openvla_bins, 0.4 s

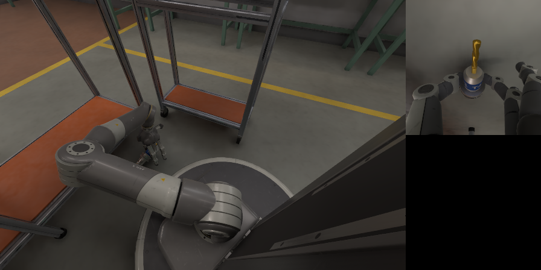R -314 93 972, -15 73 66, 76 52 -40, 33, tips 0 -29 175, 30 94 176, 0 27 178, -30 95 176. Base. Head -40 52. Camera 884, 0 -62 -79

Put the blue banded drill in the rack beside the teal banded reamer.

152 103 140 135 134 123 30 128 128 128 128 128 128 128 128 128 128 128 128 128 128 128 128 128
